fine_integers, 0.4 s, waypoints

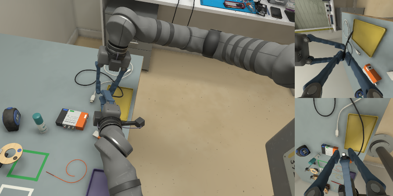R 588 -311 915, 19 21 -96, -91 -34 -25, 30. L 578 -281 913, 40 -86 -31, 12 38 -92, 9. Camera 400 174 1500, 4 -64 -77, -97 -20 11
58750,-31055,91462,-23603,16103,-541,2956,57801,-28103,91329,-1767,22499,-15402,893

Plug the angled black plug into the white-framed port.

60528,-32732,93315,-24228,15350,-1019,2956,56433,-25878,91839,-2212,22626,-15619,42
